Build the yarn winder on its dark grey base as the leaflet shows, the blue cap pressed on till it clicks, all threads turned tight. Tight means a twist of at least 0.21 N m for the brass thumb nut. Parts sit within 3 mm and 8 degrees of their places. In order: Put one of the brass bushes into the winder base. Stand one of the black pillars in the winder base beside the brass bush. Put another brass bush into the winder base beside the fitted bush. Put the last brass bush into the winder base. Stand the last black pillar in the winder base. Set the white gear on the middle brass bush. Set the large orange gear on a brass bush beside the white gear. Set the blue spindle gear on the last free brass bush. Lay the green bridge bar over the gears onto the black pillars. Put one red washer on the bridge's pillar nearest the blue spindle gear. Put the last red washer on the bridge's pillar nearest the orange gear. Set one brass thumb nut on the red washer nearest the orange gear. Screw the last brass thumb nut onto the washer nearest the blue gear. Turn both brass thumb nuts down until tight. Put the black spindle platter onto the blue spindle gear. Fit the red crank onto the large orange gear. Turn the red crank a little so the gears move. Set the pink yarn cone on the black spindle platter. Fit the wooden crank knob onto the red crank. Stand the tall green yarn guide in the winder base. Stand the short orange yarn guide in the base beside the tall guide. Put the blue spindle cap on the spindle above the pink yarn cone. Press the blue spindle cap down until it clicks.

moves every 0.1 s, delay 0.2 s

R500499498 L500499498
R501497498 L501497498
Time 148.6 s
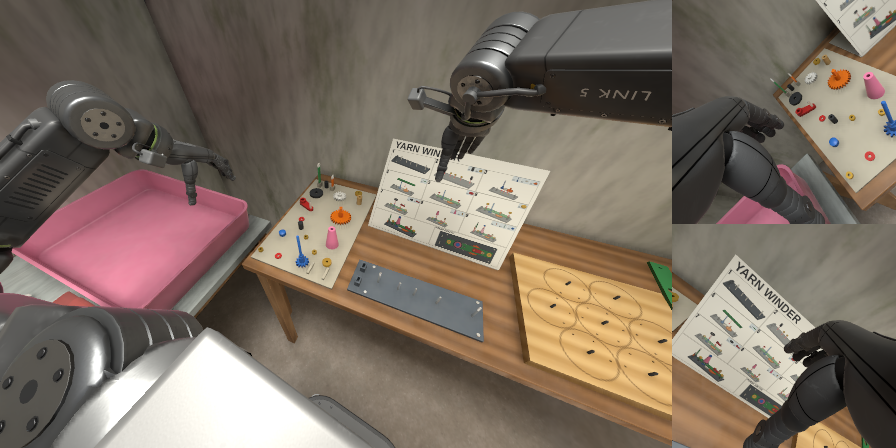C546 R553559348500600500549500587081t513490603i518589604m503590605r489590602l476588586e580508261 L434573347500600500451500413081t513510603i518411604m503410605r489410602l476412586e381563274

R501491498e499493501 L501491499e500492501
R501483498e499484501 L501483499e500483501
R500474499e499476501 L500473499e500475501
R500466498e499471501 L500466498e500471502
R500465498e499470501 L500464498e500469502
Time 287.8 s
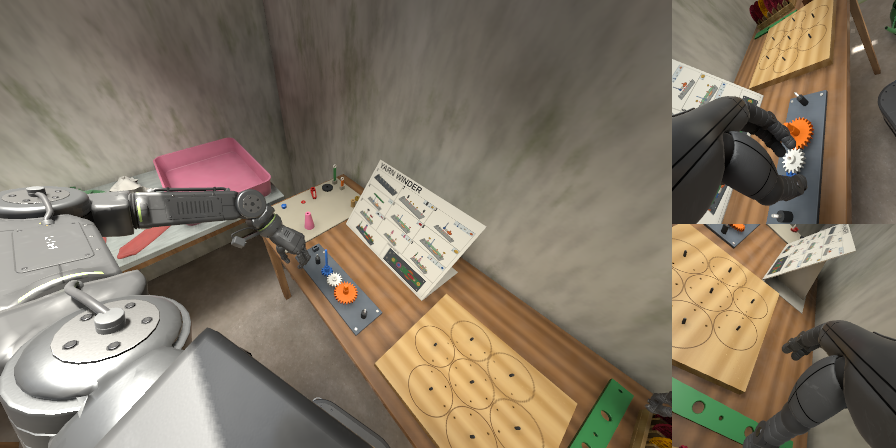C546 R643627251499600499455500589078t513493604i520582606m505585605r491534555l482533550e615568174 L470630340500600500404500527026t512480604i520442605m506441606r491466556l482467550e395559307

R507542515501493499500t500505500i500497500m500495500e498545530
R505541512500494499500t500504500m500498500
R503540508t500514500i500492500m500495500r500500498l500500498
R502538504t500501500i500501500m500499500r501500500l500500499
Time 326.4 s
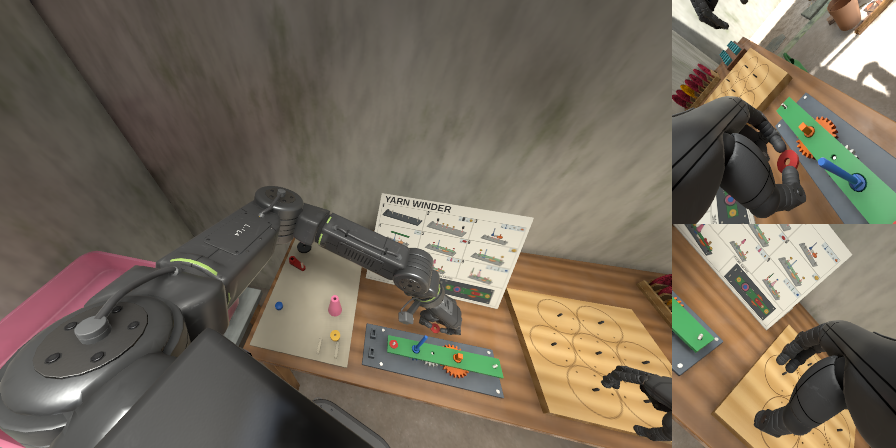C546 R623623261500600500508500600048t513509605i520570605m506570605r491534555l482533550e614546171 L564638296499600500405499532009t514477591i515447592m505463554r491464549l482465544e474579330

L567491474500481499500
L565496475501481499500e559514459
L559509477501483499500e552521454
L550525481501487499500e543525452
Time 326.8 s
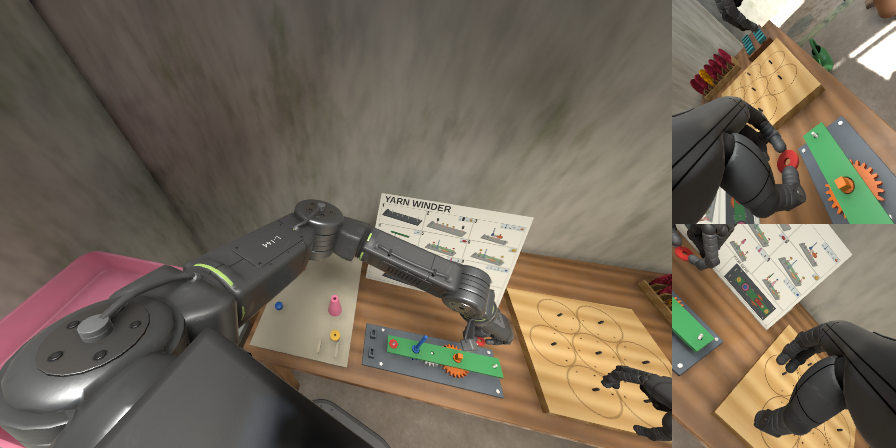C546 R623623261500600500508500600048t513509605i520570605m506570605r491534555l482533550e614546171 L585636289499600500401499513009t514477591i515447592m505463554r491464549l482465544e493581321

L533545487e529529456
L517558493e515536460
L505560497e505535466
L499553499
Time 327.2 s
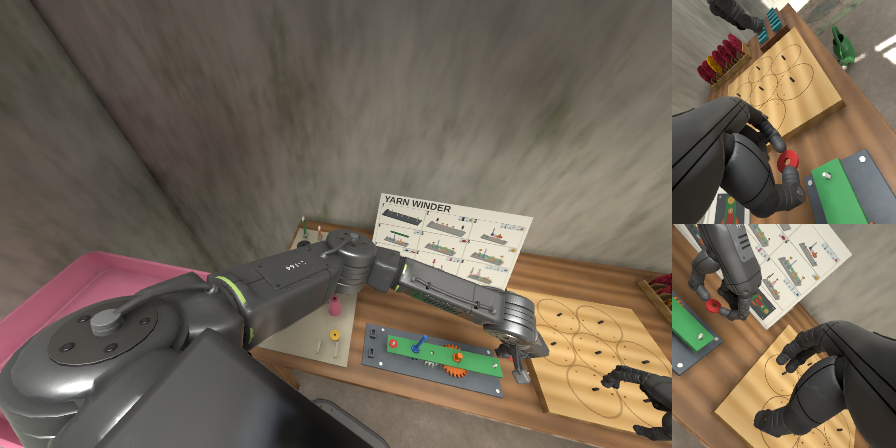C546 R622623261500600500508500600048t513509605i520570605m506570605r491534555l482533550e614546172 L598646284500600500400500502009t514477591i515447592m505463554r491464549l482465544e504589307

L497537500
hold
Lt500497499i501505497
Lt500498499i501504498m500500501l500501501
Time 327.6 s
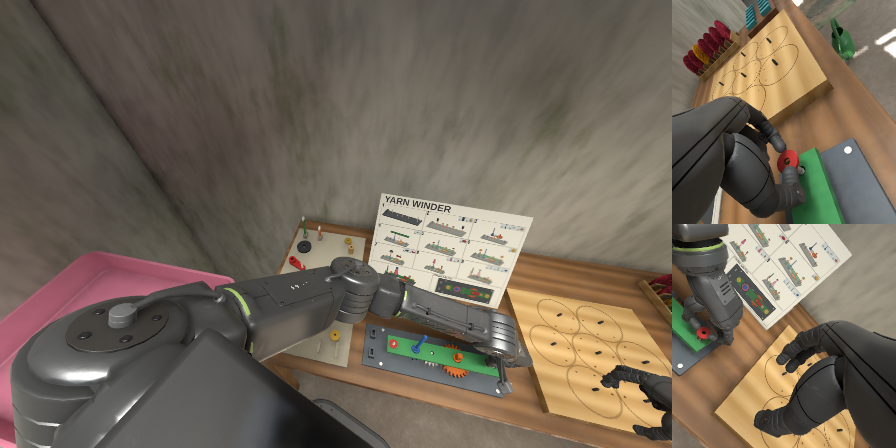C546 R622623261500600500508500600048t513509605i520570605m506570605r491534555l482533550e614546171 L599660284500600500400500501009t514477591i515447592m505463554r491464549l482465544e505596300

Lm500500502r500501501
L498499499500499500500
Lr500501502l501500501
hold
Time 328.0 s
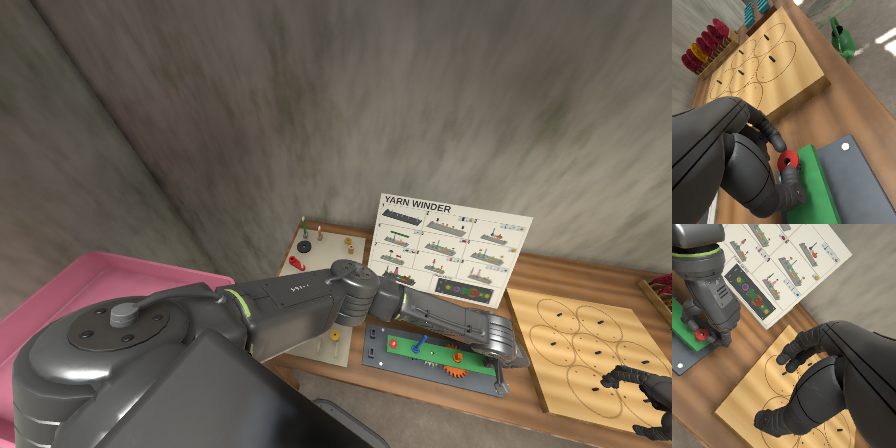C546 R622623261500600500508500600048t513509605i520570605m506570605r491534555l482533550e614546171 L599660284500600500400500501009t514477591i515447592m505463556r491465549l482466545e504597300

L499499500
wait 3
L498499501497500502500
L497498502495500504500
L497499502494500504500
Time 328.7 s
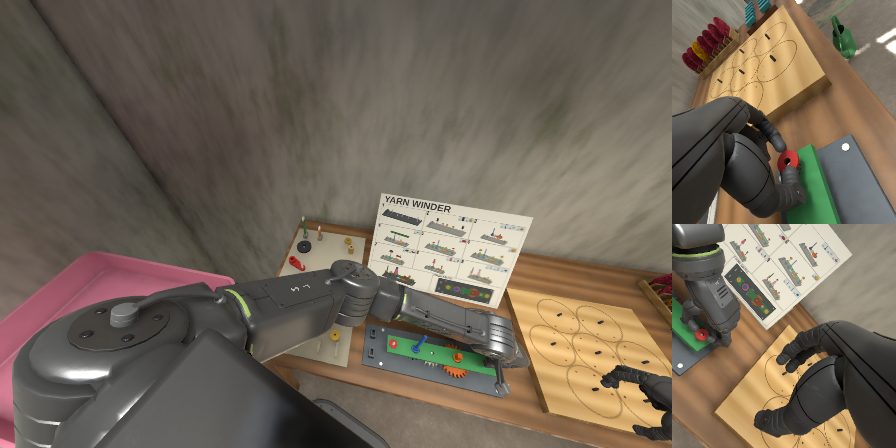C546 R622623261500600500508500600048t513509605i520570605m506570605r491534555l482533550e614546171 L599660284500600500400500501009t514477591i515447592m505463556r491466551l482466546e505597300

L498501501496500503500
L498504500
L499506499
L498507500
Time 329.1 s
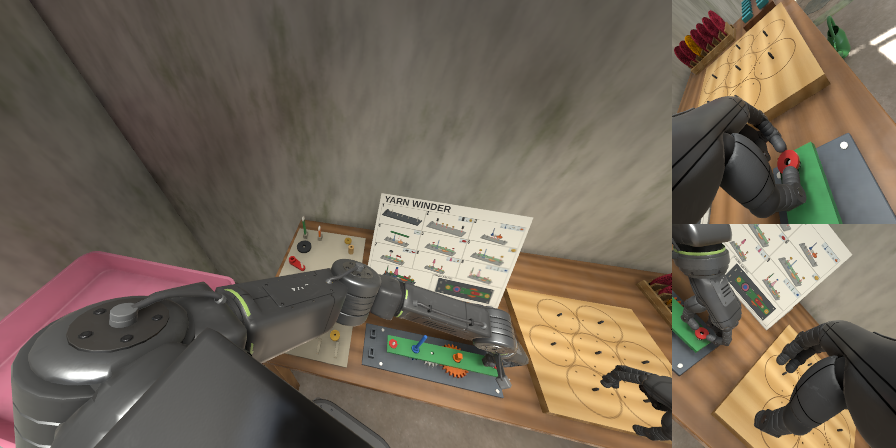C546 R622623261500600500508500600048t513509605i520570605m506570605r491534555l482533550e614546171 L598660284496600495400496501009t514477591i515447592m505463556r491466551l482466546e505596300

L498507499
L498507500
L498506500
L499504500
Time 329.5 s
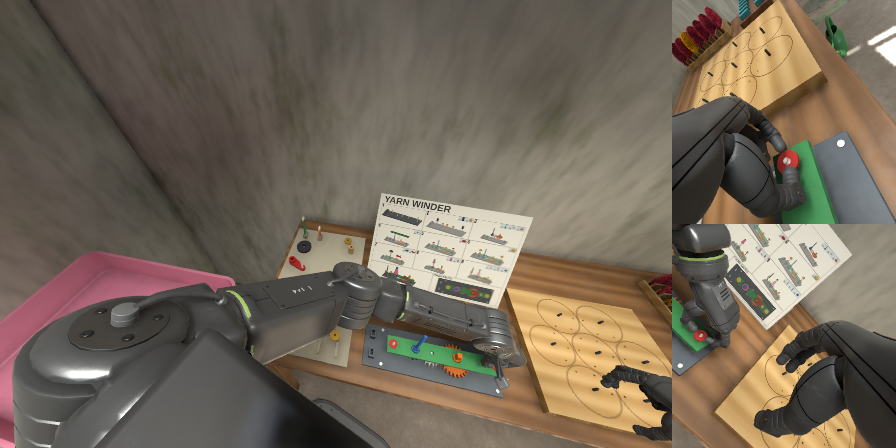C546 R622623261500600500508500600048t513509605i520570605m506570605r491534555l482533550e614546171 L598663284496600494400496501009t514477591i515447592m505463556r491466551l482466546e506597298

hold
hold
hold
hold
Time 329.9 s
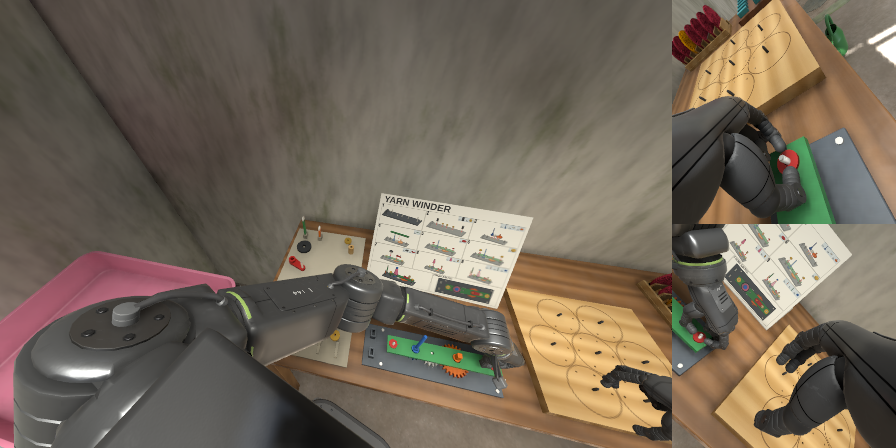C546 R622623261500600500508500600048t513509605i520570605m506570605r491534555l482533550e614546171 L598664284496600495400496501009t514477591i515448591m505463556r491466551l482466546e506597298

Lt500499499i500502499
Lt500499500i500501500
L498500499t500501500i500499500
Lt500502500i500498500
L498500499t500503500i500497500
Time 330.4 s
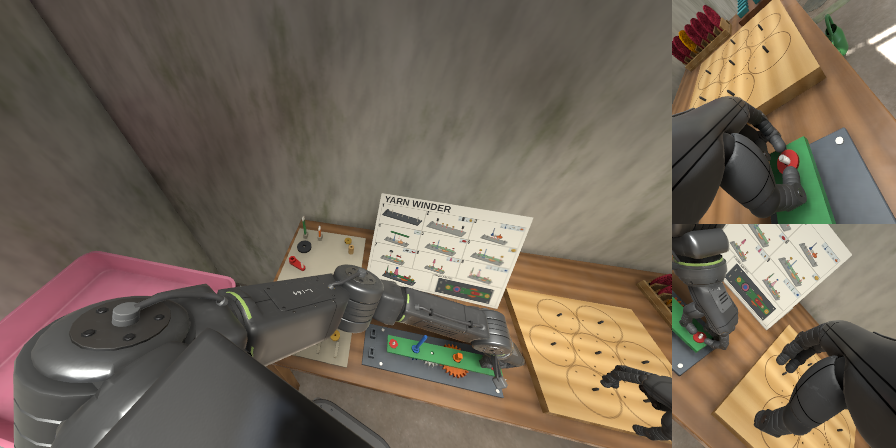C546 R623623261500600500508500600048t513509605i520570605m506570605r491534555l482533550e614546172 L598664284496600495400496501010t514477591i515447591m505463556r491466551l482466546e506597298

Lt500504500i500497500
Lt499504500i499494500m500500502r500500502l500500501
Lm500500504l500501503
Lt500501499m500500505l500501503
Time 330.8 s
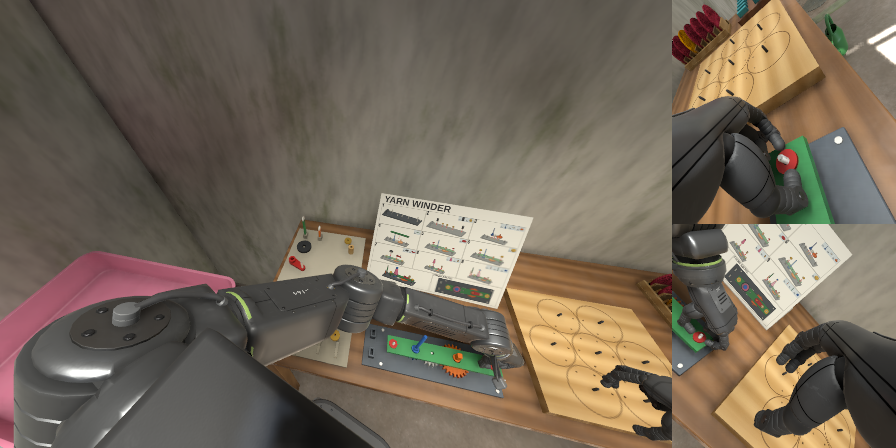C546 R622623261500600500508500600048t513509605i520570605m506570605r491534555l482533550e614546171 L598664284496600495400496501015t514481591i515444591m505463556r491466551l482466546e506597298

Li499498500r500500502
L499496500m500500502l500500501
L499489500r500500502l500500501
L499482500
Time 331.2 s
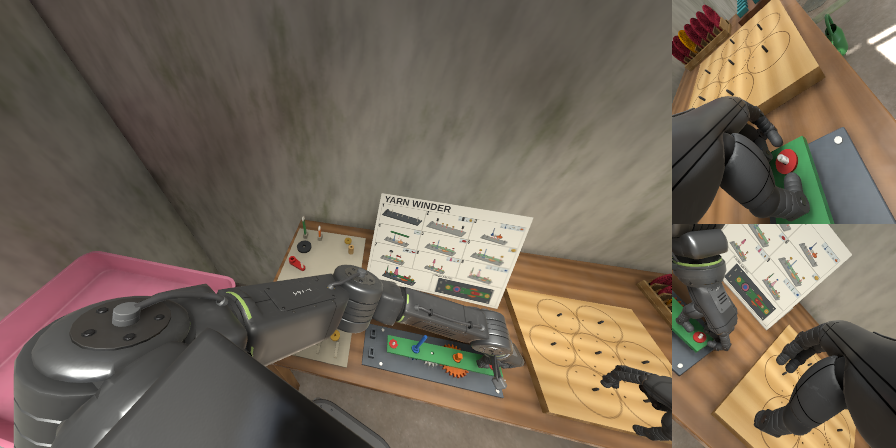C546 R622623261500600500508500600048t513509605i520570605m506570605r491534555l482533550e614546171 L598664284496600495400496501019t514483590i514440591m505463561r491466553l482467549e506597298

L498477500
L498479500r500501501l501500501
L498485499
hold
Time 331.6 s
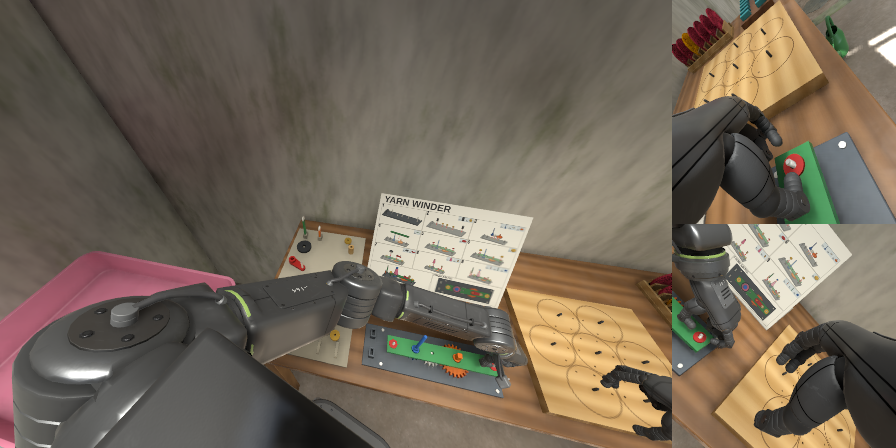C546 R622623261500600500508500600048t513509605i520570605m506570605r491534555l482533550e614546171 L598659284496600495400496501019t514483590i514439591m505463562r491466555l482467549e505596301

hold
hold
hold
hold
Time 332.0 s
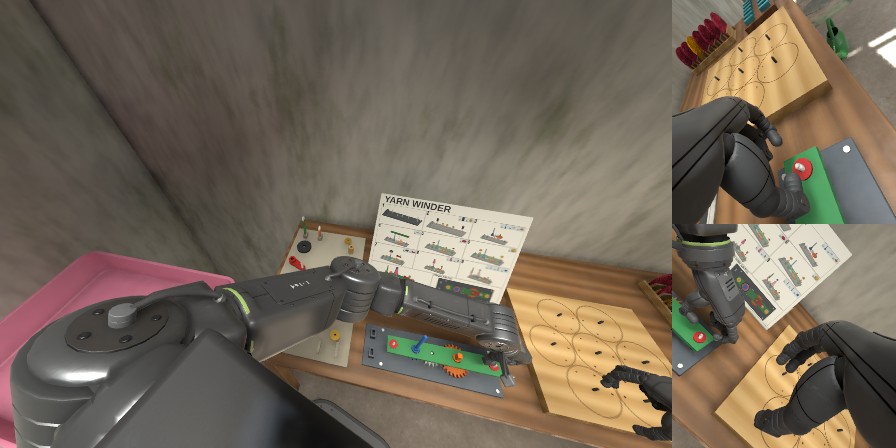C546 R622623261500600500508500600048t513509605i520570605m506570605r491534555l482533550e614546171 L598657284496600495400496501019t514483590i514439591m505463562r491467556l482467550e505595301

hold
L498499500
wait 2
L498499500i500500501
Lt500501503i500497505m500500504
Lt500508511i501488512m499496520
Lt501519513i503479512m499477537
Lt501524509i503479507m500456536
Lt500519503i505486501m501456522
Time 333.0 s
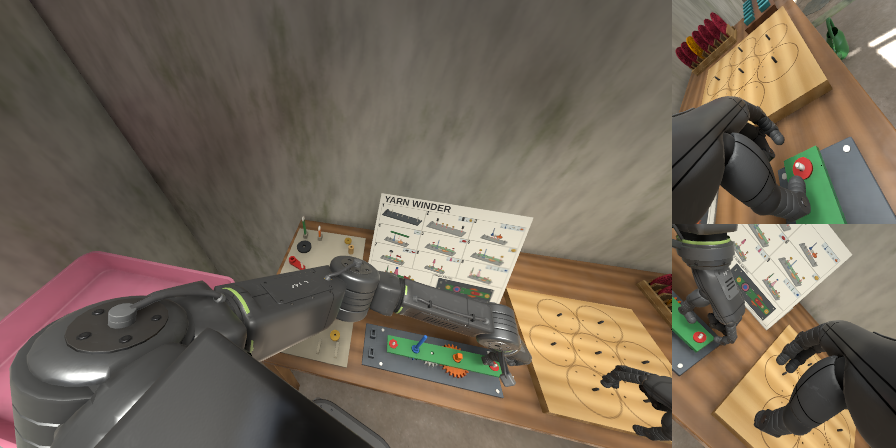C546 R622623261500600500508500600048t513509605i520570605m506570605r491534555l482533550e614546171 L598657284496600495400496501036t514491601i514426603m504459583r491467556l482467550e505595301

Lt498510500i504494500m501468506
Lt498504499i503497499m501485500
hold
hold
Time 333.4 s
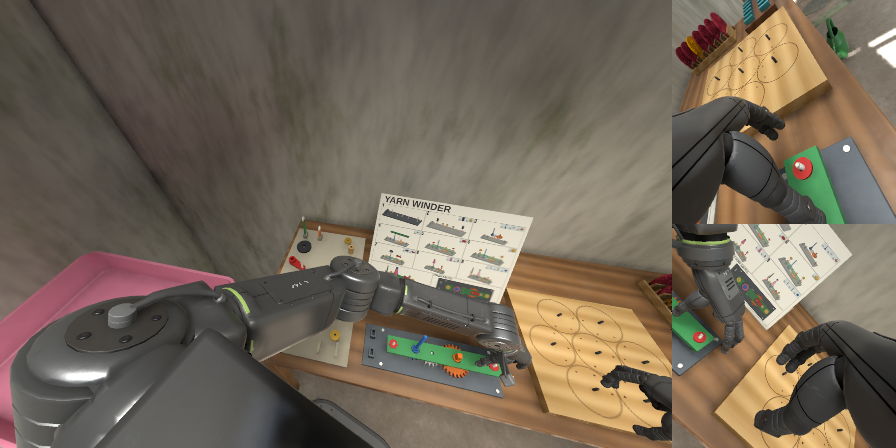C546 R622623261500600500508500600048t513509605i520570605m506570605r491534555l482533550e614546171 L598657284496600495400496501081t513510604i520411604m505413605r491467556l482467550e505595301

hold
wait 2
L490490504e494495512
L480483509t500492501i500501500m500504500
L463480518t500486501i500507500m500509500
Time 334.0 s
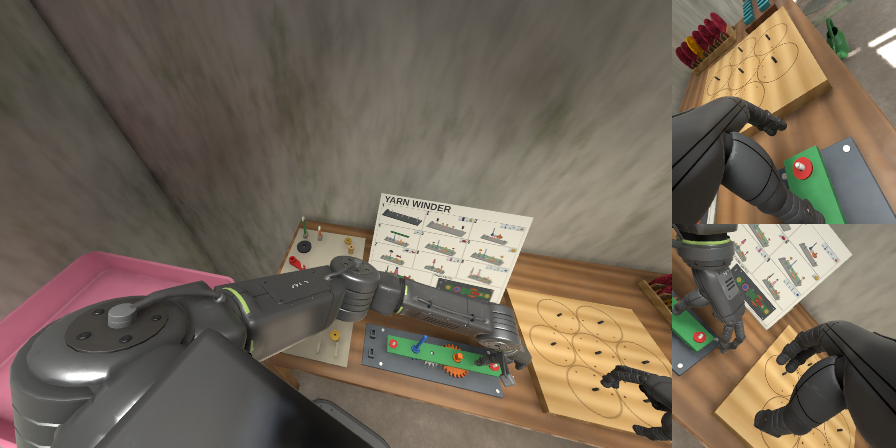C546 R622623261500600500508500600048t513509605i520570605m506570605r491534555l482533550e614546171 L598656284496600495400496501081t513510603i520414605m506411605r491467556l482467550e504595302

L449483525t500484501i500509499m500513500
L438488531501500499500t500486500i500507499m500513500
L432492532t500493500i500508499m500513500
L429495531t500493500i500511500m500511500e432497535
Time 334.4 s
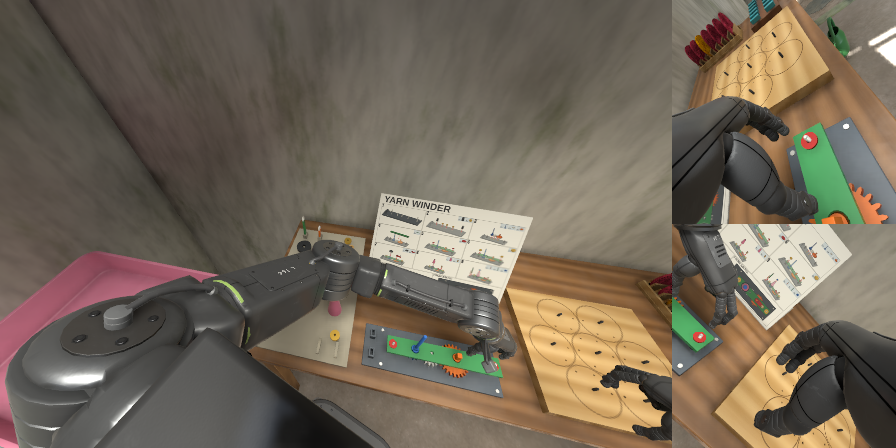C546 R622623261500600500508500600048t513509605i520570605m506570605r491534555l482533550e614546171 L585651291496600495400496501058t513494604i520424605m505424605r491467556l482467550e492594314

L428498529501501500500t500495500i500502500m500501500e431494530
L427500526501501500500t500489499i500502500m500501500r500500498l500500498e430492524
L426503523t500498500i500503500m500503500r500499500l500501500e428493517
L424505519501500500500t500499500i500504500m500503500r500500499l500500499e427492511
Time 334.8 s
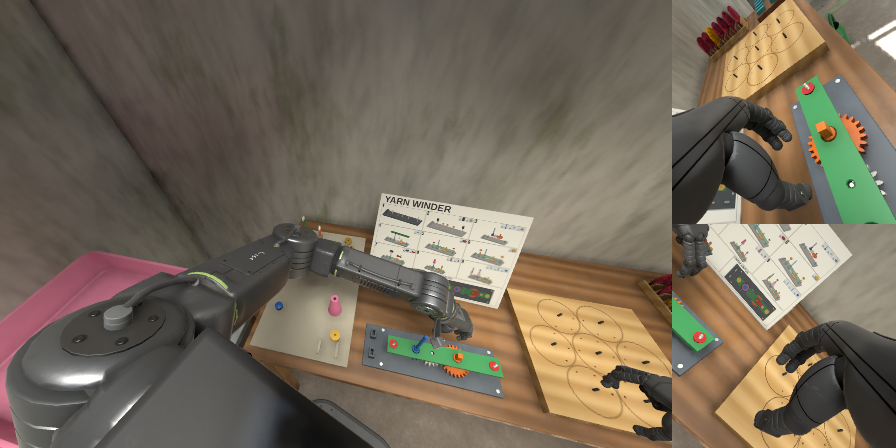C546 R623623261500600500508500600048t513509605i520570605m506570605r491534555l482533550e614546171 L564650301498600497400498501043t513486604i520430605m506431605r491467555l482467550e470593324

L424508515t500503500i500501500r500500501l500500501e427492505
L424511510501500499500t500502500i500502500m500501500e427491499
L424515505
L424518500
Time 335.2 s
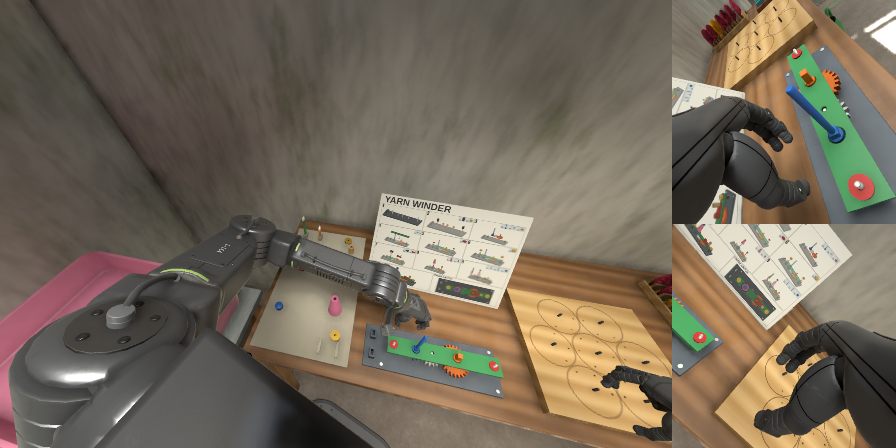C546 R623623261500600500508500600048t513509605i520570605m506570605r491534555l482533550e614546171 L541652306498600498400498501039t513486604i520433605m505434605r491466555l482467550e448591326

L425520496501500500500
L426521494501500499500
L428521493
L436521494
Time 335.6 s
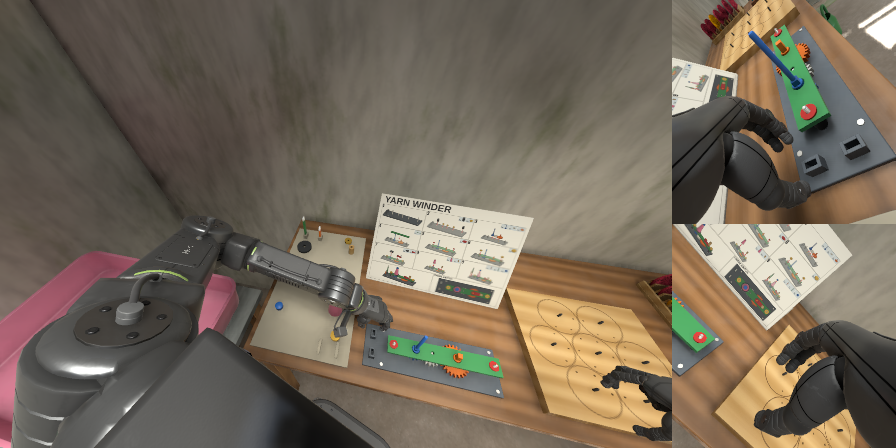C546 R623623261500600500508500600048t513509605i520570605m506570605r491534555l482533550e615546171 L518658306499600499400499501039t513486604i520435605m505435605r491466556l482467550e426589321

L447519494
L466514496
hold
L493503499
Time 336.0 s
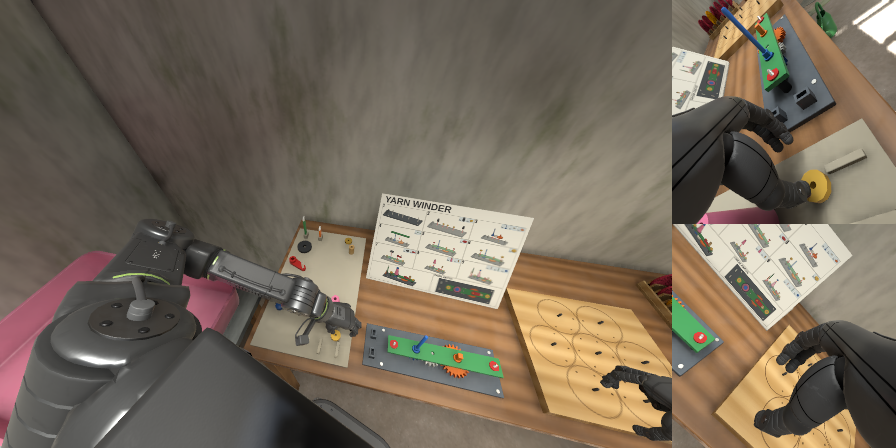C546 R623623261500600500508500600048t513509605i520570605m506570605r491534555l482533550e615546171 L501664304500600499400500501039t513486604i520435605m505435605r491466556l482467550e413585315

hold
hold
hold
hold
hold
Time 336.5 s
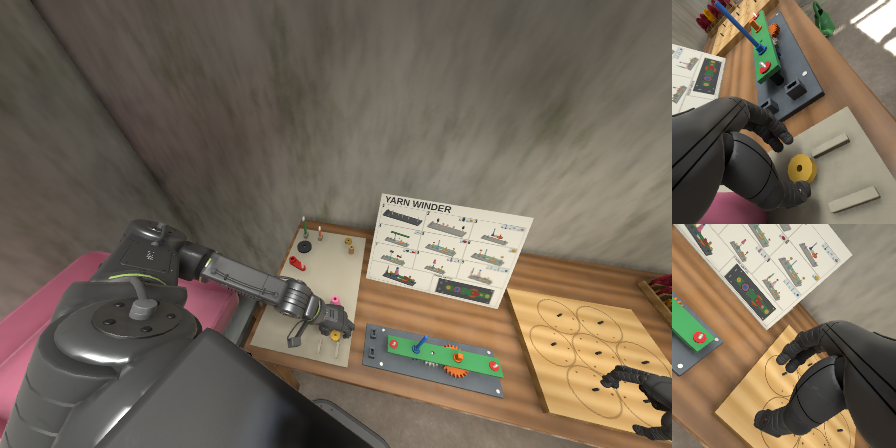C546 R623623261500600500508500600048t513509605i520570605m506570605r491534555l482533550e615546171 L499665304500600499400500501039t513486604i520435605m505435605r491466556l482467550e412584315

hold
L500500500
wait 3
L500509499501500500500
L500516499t500498500i500503500m500502500
L500517498t500496500i500505500m500505500
L499510499i500505500
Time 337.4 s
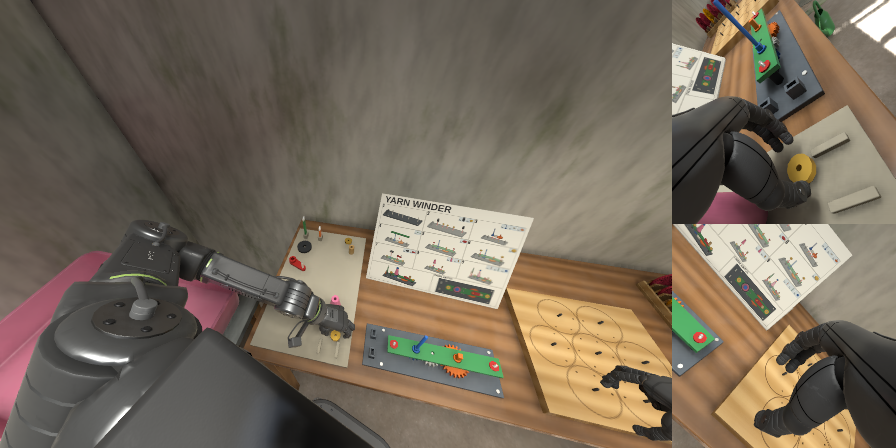C546 R623623261500600500508500600048t513509605i520570605m506570605r491534555l482533550e615546171 L499667304500600500400500501038t513486604i520436605m505435605r491466556l482467550e413586315

L499504499t500496500i500505500m500505500
Lt500497500i500505500m500504500
Lt500497500i500505500m500504500
Lt500497500i500505500m500504500
